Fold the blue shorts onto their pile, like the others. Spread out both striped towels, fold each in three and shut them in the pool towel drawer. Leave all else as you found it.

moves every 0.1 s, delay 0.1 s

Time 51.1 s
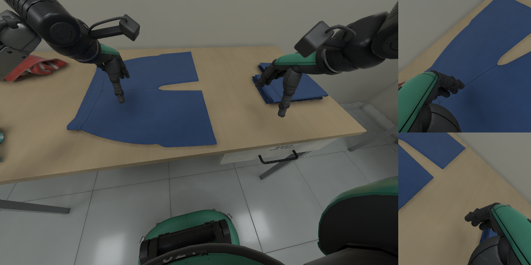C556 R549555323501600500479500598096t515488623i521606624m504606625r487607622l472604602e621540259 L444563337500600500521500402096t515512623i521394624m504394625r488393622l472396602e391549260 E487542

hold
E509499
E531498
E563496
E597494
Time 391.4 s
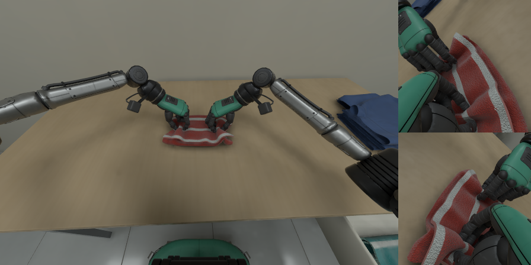C549 R517591339499600500400499502013t515536623i521563625m504565625r488562622l472563609e591561278 L480591340502600500400502502006t515468624i516438625m506457572r490460565l479461558e398535283 E500535

Rt503523491i500487496m500493498l500498500 Lt502476491i504522491m500500497r500500497l500500497
Rr500498500 Lt503474490i505524490m500500497l501500497
Ri499487496m500493498r500498500 Lm500500497r500500497l501499498
Rt502521490i499486495r500497500l500498500 Lm500500497r500500497l501499498
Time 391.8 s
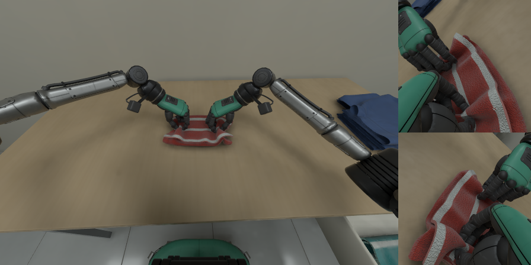C549 R517591339499600500400499502009t516538623i521562625m504563624r487561622l473561609e591561278 L480591340502600500400502502001t515464623i516440624m506456570r490459562l479460556e398535283 E500535

Rt503522490m500493498 Li505523490m500500497l500500498
Lt503476490i505524490m500500497r500500497l500500498
Rm500493498 Lm500500497l500500498
Ri499486495r500498499 Lm500500497r500499497l500499498
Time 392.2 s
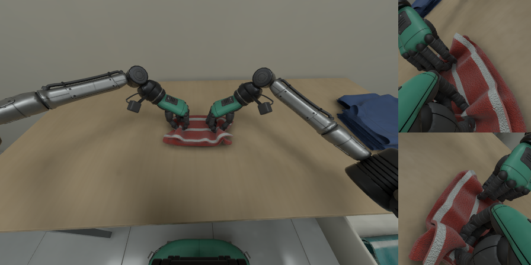C549 R517591339499600500400499502009t515538623i521561625m504563625r487559622l473560609e591561278 L480591340502600500400502502000t515464623i516441624m506456566r490459559l479460553e398535283 E500535

Rl500499500 Lt503475490i505525489m500500497l500499498
R500501501m501492497 L500501501m500499498
R500500501r500498500 L500500501r499499499l500499499
R500498500i500485495 L500498501t503475489
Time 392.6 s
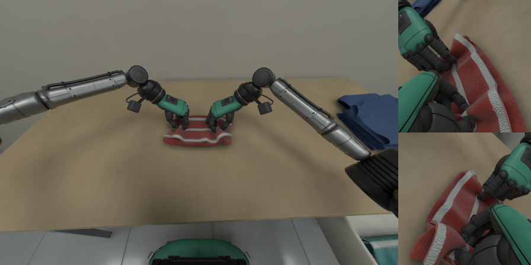C549 R517590339499600500400499502008t515539623i521561625m504562625r487559622l473559609e591561278 L480591340502600500400502502001t515464623i516441625m507455563r490459557l478459551e398535283 E500535

R500496500 L500496501t503474489i505526488r499498499
R500493500t503523490 L500493500
R500489500 L500489500
R500484500 L500484500
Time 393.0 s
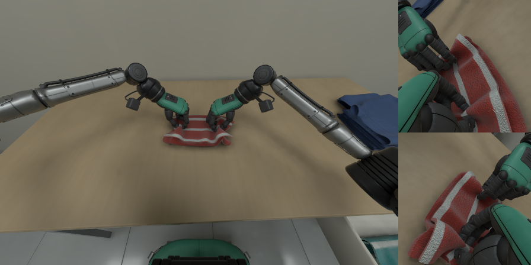C549 R517588339499600500400499502008t516539623i522561625m505561625r487558622l473559609e591561278 L480589340502600500400502502000t515463623i516441625m507455563r489457556l478458551e398534283 E500535

R500481500r500498500l500499500 L500481500
R500478500 L500479499
R500477500 L500477499
R500478499 L500477500e501488501
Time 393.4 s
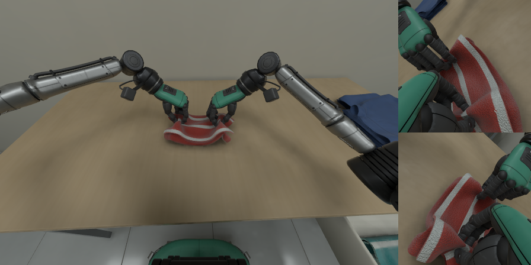C549 R517580339499600500400499502008t516539623i522561625m505562625r487557622l473558609e591558279 L480581340502600500400502502000t515463623i516440625m507455563r489457556l478458551e398532283 E500535

R500480499 L500479500
R500482500 L500483500
R500486500 L501486500
R500492500 L500492500
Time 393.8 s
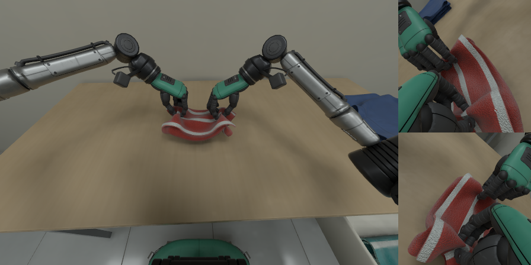C549 R517572339499600500400499502008t516539623i522561625m505562625r487557622l473558609e590555281 L480573340502600500400502502000t515463623i516440625m507455563r489457556l478458551e398528283 E500535

hold
hold
hold
hold
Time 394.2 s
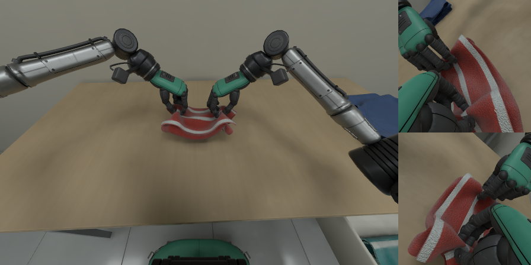C549 R517571339499600500400499502008t516539623i522561625m505562625r487557622l473558609e590554282 L480572340502600500400502502000t515463623i516440625m507455563r489457556l478458551e398528283 E500535

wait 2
B498499500
B494496500
B487492500
B479487500
B471482500
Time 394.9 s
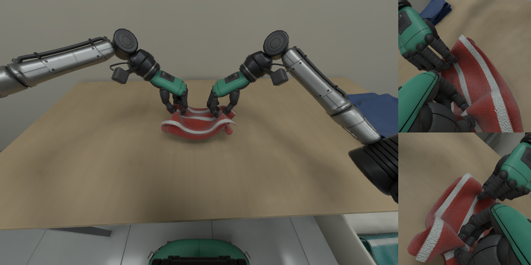C549 R517571339499600500400499502008t516539623i522561625m505562625r487557622l473558609e590554281 L480572340502600500400502502000t515463623i516440625m507455563r489457556l478458551e398527282 E500535

B465478500
B460475500
B455472501
B451469501
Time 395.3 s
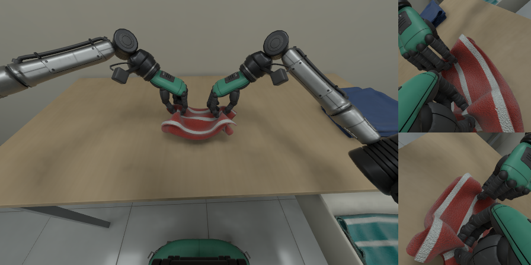C549 R517571339499600500400499502008t516539623i522561625m505562625r487557622l473558609e590554282 L480572340502600500400502502000t515463623i516440625m507455563r489457556l478458551e398528283 E500535

L501499498 B447467500
B445466500
B443465500
B443464501
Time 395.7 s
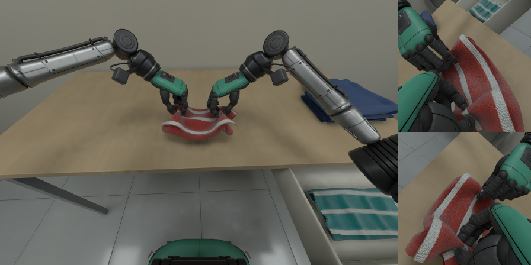C549 R517571339499600500400499502008t516539623i522561625m505562625r487557622l473558609e590554282 L480572340502600500400502502000t515463623i516440625m507455563r489457556l478458551e398528283 E500535

B444465500
B445466500
B447467500
B450469501
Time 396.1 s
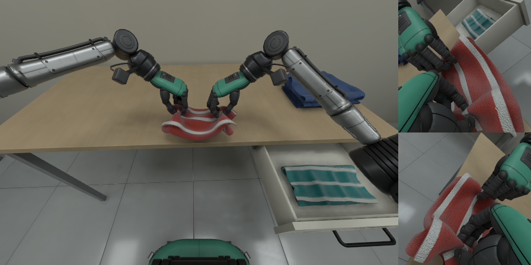C549 R517571339499600500400499502008t516539623i522561625m505562625r487557622l473558609e592554279 L480572340502600500400502502000t515463623i516440625m507455563r489457556l478458551e399528280 E500535

B455472501
B460475500
B466478500
B472482500
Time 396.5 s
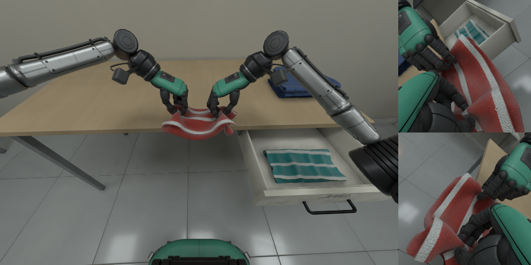C549 R517571339499600500400499502008t516539623i522561625m505562625r487557622l473558609e590554282 L480572340502600500400502502000t515463623i516440625m507455563r489457556l478458551e398528284 E500535

B478487500
B485491500
hold
B498496500
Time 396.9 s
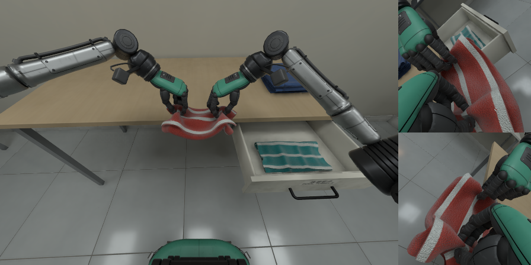C549 R517571339499600500400499502008t516539623i522561625m505562625r487557622l473558609e590554282 L480572340501600500400501502000t515463623i516440625m507455563r489457556l478458551e397528284 E500535

B500492500
B499483500
B498474501
B496466501
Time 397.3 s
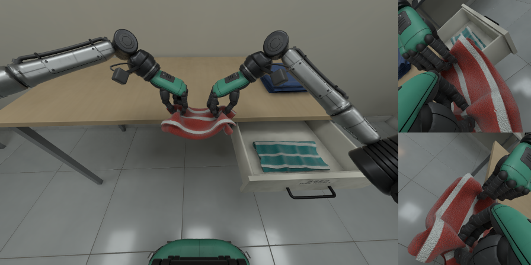C549 R517571339500600500400500502008t516539623i522561625m505562625r487557622l473558609e593554281 L480572340502600500400502502000t515463623i516440625m507455563r489457556l478458551e400528282 E500535

B496459501
B496453501
B496447501
B496443501
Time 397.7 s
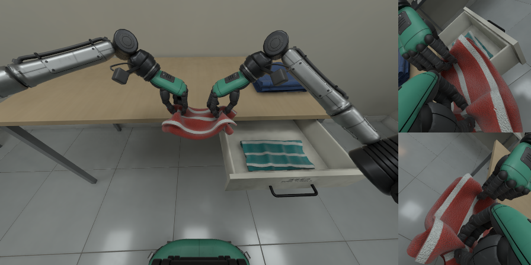C549 R517571339499600500400499502008t516539623i522561625m505562625r487557622l473558609e593554282 L480572340502600500400502502000t515463623i516440625m507455563r489457556l478458551e401528283 E500535

B496440501
B495437501
B494435501
B495435502
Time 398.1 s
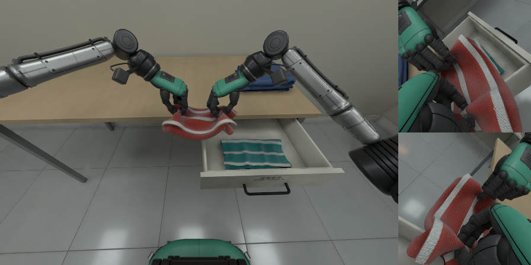C549 R517571339499600500400499502008t516539623i522561625m505562625r487557622l473558609e590554282 L480572340502600500400502502000t515463623i516440625m507455563r489457556l478458551e398528283 E500535

B495436502
B495438501
B495441501
B496445501
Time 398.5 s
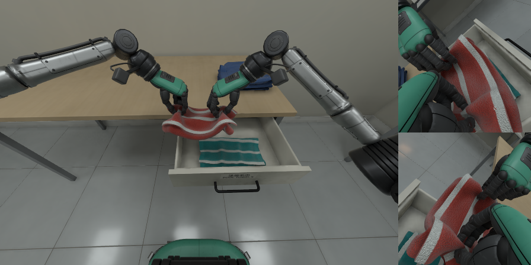C549 R517571339499600500400499502008t516539623i522561625m505562625r487557622l473558609e593554282 L480572340502600500400502502000t515463623i516440625m507455563r489457556l478458551e401528283 E500535

B496450501
B496456501
B497463501
B498470501
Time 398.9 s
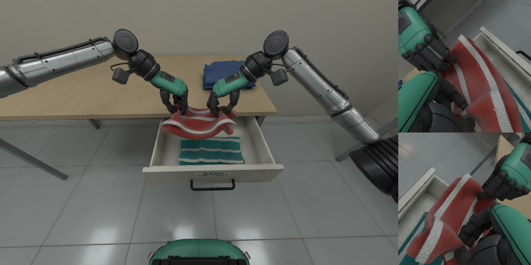C549 R517571339499600500400499502008t516539623i522561625m505562625r487557622l473558609e589554282 L480572340501600500400501502000t515463623i516440625m507455563r489457556l478458551e397528283 E500535

B498478500
B499486500
hold
hold
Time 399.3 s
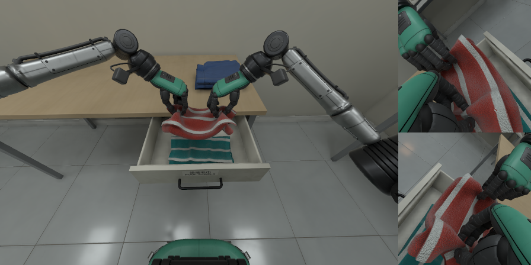C549 R517571339499600500400499502008t516539623i522561625m505562625r487557622l473558609e589554282 L480572340501600500400501502000t515463623i516440625m507455563r489457556l478458551e397528283 E500535

hold
B500499500
hold
hold
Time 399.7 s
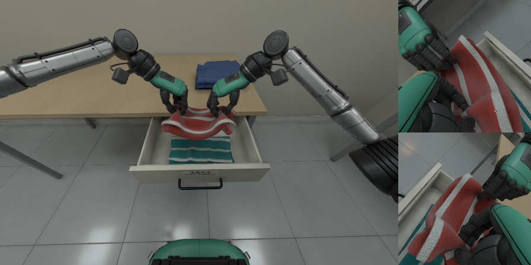C549 R517571339499600500400499502008t516539623i522561625m505561625r487557622l473558609e590554282 L480572340502600500400502502000t515463623i516440625m507455563r489457556l478458551e398528283 E500535

hold
hold
hold
hold
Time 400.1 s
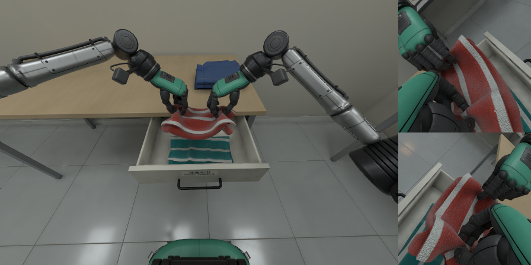C549 R517571339499600500400499502008t516539623i522561625m505561625r487557622l473558609e590554282 L480572340502600500400502502000t515463623i516440625m507455563r489457556l478458551e398528283 E500535

R501506500 L501506500
R500514500 L500514500
R500520501 L500520500
R500521501 L500522501
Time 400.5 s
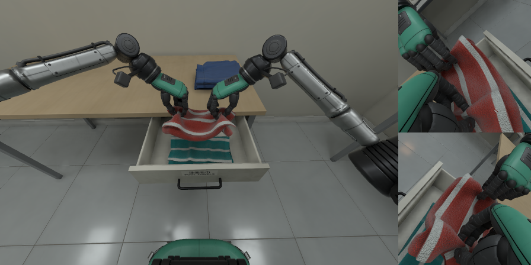C549 R517575339499600500400499502008t516539623i522561625m505561625r487557622l473558609e590556281 L480576340502600500400502502000t515463623i516440625m507455563r489457556l478458551e398530283 E500535

R500524501 L500524501500499500500
R500526502500499500500 L500526500
R500528502 L500528500e501509500
R500528501 L500529501e502508501
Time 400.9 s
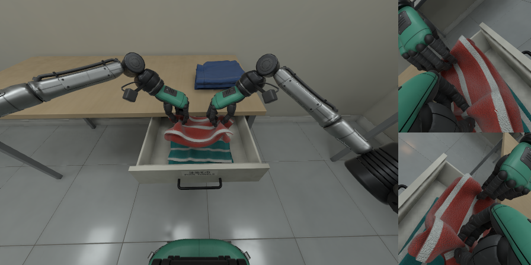C549 R517584340499600500400499502008t516539623i522561625m505561625r487557622l473558609e590559279 L480585341502600500400502501000t515463623i516440625m507455563r489457556l478458551e398534283 E500535

R500529501 L500529501
R500528501 L500528500500499500500
R500526501 L500526500
R500524500 L500524500
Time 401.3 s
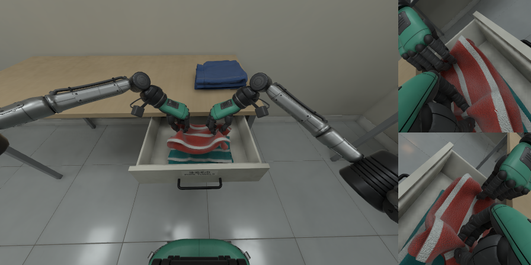C549 R517597340499600500400499502008t516539623i522561625m505561625r487557622l473558609e589564277 L480597341502600500400502501000t515463623i516440625m507455563r489457556l478458551e399538283 E500535

R500522500501499500500 L500522500
R500520500 L500520500
R500518500 L500518500
R500516500 L500516499e503504501
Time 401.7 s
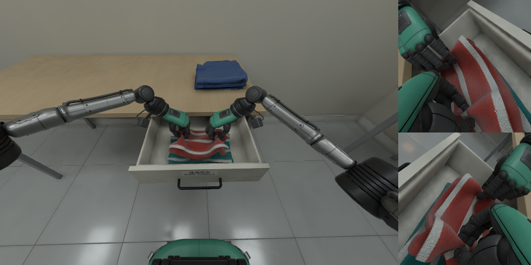C549 R517606340499600500400499501008t516539623i522561625m505561625r487557622l473558609e588567276 L480607341502600500400502501000t515463623i516440625m507455563r489457556l478458551e400542284 E500535

R500515500 L500515500
R500514500 L500514500
R500514500 L500515499
R500514500 L500514500
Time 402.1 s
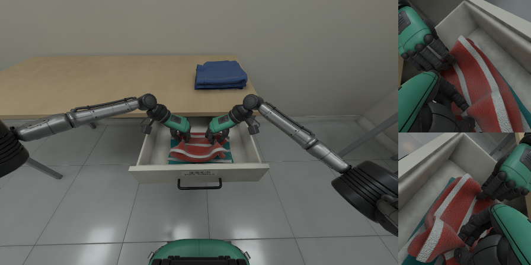C549 R517613341499600500400499501008t516539623i522561625m505562625r487557622l473558609e587569275 L480614341502600500400502501000t515463623i516440625m507455563r489457556l478458551e402545284 E500535

R500513499 L500513500
R500512499 L500512500
R500510500 L500509500
R500508500 L500508499
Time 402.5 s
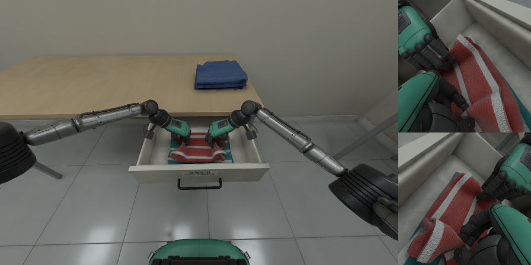C549 R517619341499600500400499501008t516539623i522561625m505562625r487557622l473558609e586571274 L480620341502600500400502501000t515463623i516440625m507455563r489457556l478458551e403548284 E500535

R500506500 L500507499
R500505499 L500505500
L500503500
R500502500
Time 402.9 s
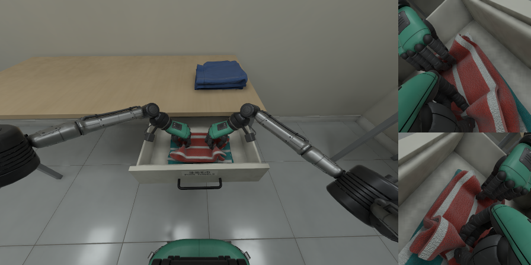C549 R517622341499600500400499501008t516539623i522561625m505562625r487557622l473558609e586572274 L480623341502600500400502501000t515463623i516441625m507455563r489457556l478458551e404550284 E500535

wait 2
R501502500 L499502500
R502502500t501516494i499489497m500495499r500501499l500502500 Lt502482493i503519492m500500502r500501502l500501501
R503501501t500501499i499497499m499500500r500506499l500507500 L498502500t501497499i501505498m500500504r500501504l501501503
R503501501t499493501i499501500m499502500r500507500l500507500e503497501 Lt501505501i500498501m500503508r501503507l501503506
